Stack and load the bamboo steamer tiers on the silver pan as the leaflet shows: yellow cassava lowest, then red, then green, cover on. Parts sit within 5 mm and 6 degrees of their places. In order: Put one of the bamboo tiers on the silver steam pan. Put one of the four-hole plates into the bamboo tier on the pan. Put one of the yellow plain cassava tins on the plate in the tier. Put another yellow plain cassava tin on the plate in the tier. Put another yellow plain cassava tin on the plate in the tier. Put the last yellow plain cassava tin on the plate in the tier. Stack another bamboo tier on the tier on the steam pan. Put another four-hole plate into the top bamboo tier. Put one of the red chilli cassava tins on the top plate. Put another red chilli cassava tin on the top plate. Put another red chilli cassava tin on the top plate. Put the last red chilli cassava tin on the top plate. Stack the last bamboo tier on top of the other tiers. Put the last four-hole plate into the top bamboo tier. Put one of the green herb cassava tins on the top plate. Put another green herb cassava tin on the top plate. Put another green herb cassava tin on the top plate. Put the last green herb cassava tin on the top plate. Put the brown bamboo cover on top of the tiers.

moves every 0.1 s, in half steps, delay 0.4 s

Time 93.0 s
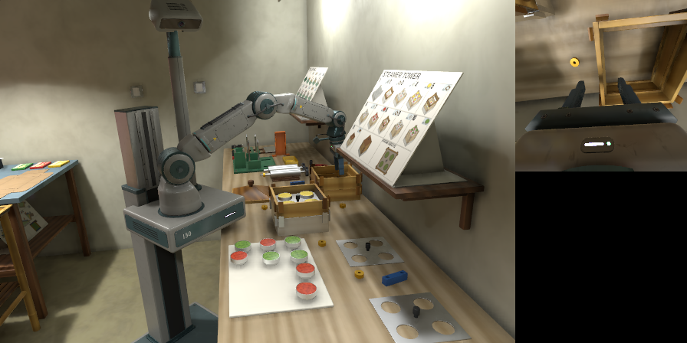C517 R585622619509600500497500600061e504538583

R500512500
hold
hold
hold
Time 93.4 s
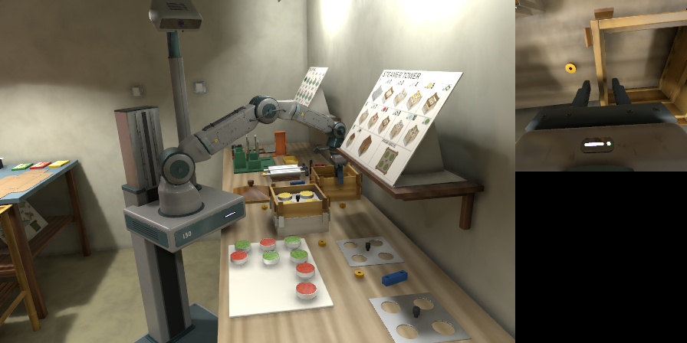C517 R585631619509600500497500600040e505542584

hold
R500498500500500500460
hold
hold
R498500499
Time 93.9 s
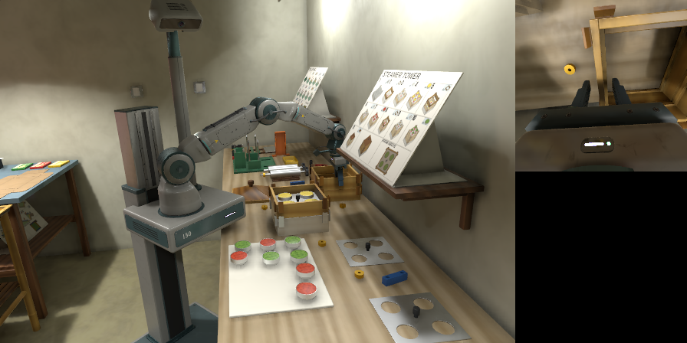C517 R585632619509600500497500600040e505542584

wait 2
R500494500
R500482500
R492458497
R482434492
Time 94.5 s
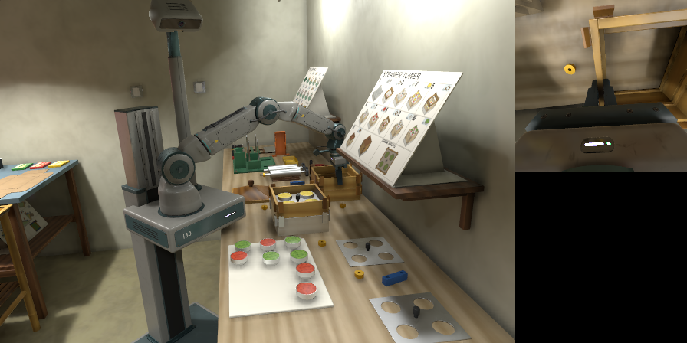C517 R585632619509600500497500600009e505542584

R463422479
R442424466
R427432454502498501500
R421440446
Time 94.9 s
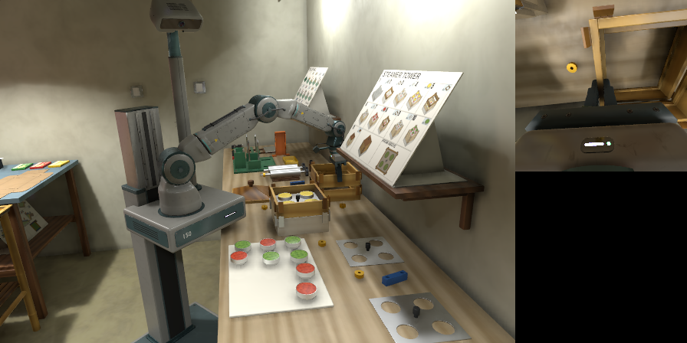C517 R583625619509600499497501600009e503537583

R421448440
R421456434
R423460426502498501500
R427464421
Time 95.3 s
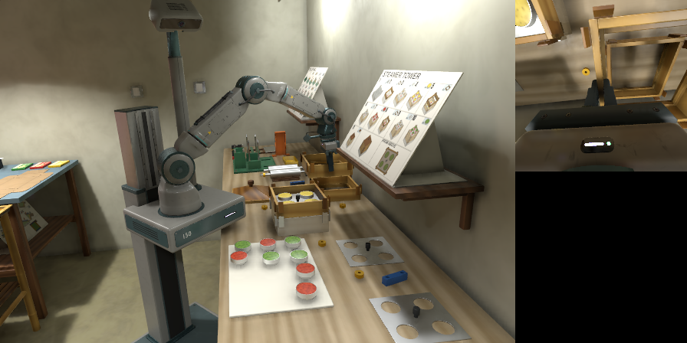C517 R570611610509600500496500600009e491517576

R433468417
R439472412499498502500
R445476406
R451480401
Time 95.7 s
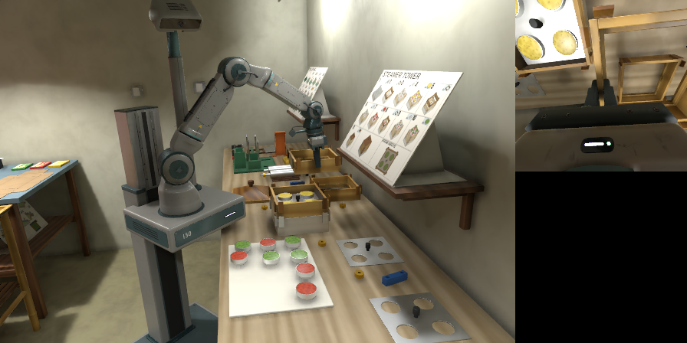C517 R554603596510600501495500600009e477502566

R458486398502498501500
R466492394
R472502394
R478512396500498500500
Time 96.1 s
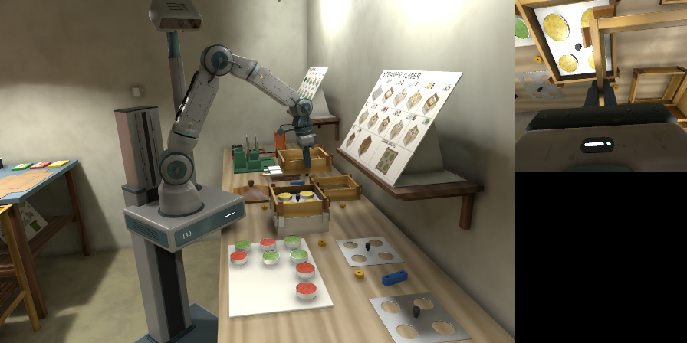C517 R542599577509600500494500600009e465493557

R484524410
R489534431
R495538458
R500532481
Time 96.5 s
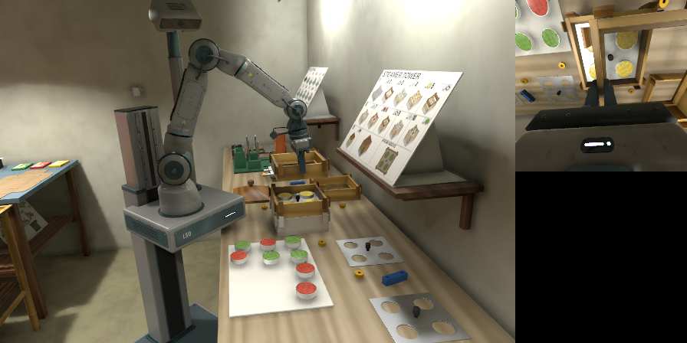C517 R536599556509600501492500600009e459490550

R499520496
R497508501
hold
R500498500
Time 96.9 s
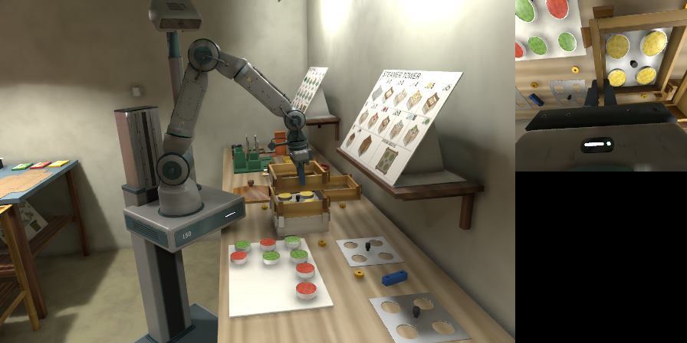C517 R535606546509600500492500600009e462491547

hold
hold
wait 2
R500510500
R501520498504502501500
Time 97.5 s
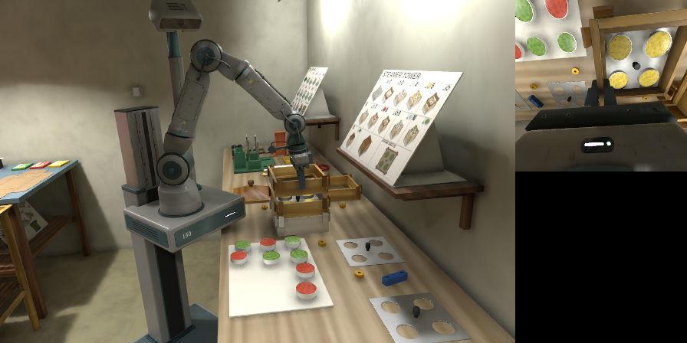C517 R535607546509600500492500600009e462491547

R501526498
R500524500502500501500
R499520502
R499516502
R500508500
hold
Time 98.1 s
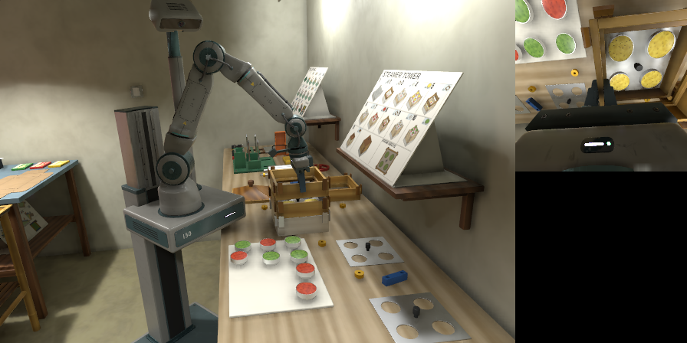C517 R535611546508600501493499600009e466493546

hold
R500500500500500500525
hold
hold
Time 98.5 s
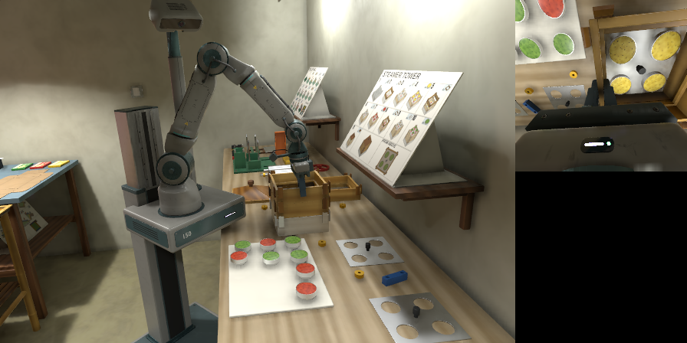C517 R535614546508600501492500600009e467494546

hold
hold
hold
R500486500
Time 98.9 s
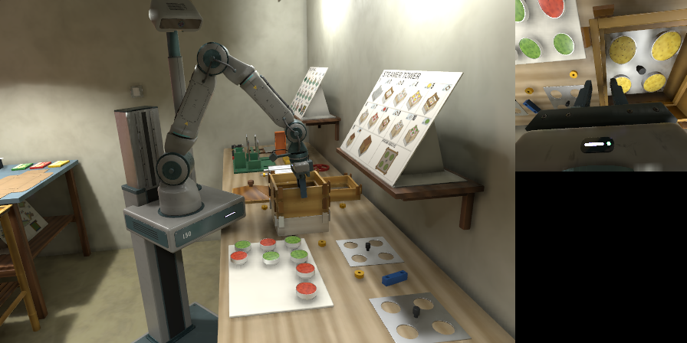C517 R535614546508600501492500600034e467494547

R500468500
R504444495501498498500
R510436482500496494500
R531458451503490484500
R551492422504484476500e505504472
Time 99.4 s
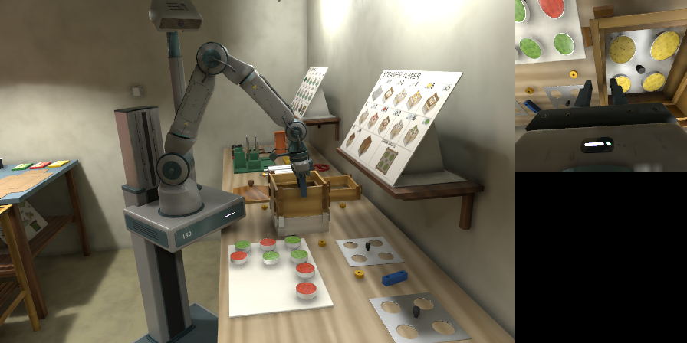C517 R535612546508600501492500600034e465493546

R565520408505480472500
R566534410506478470500
R565544414506480470500
R566552417508480471500
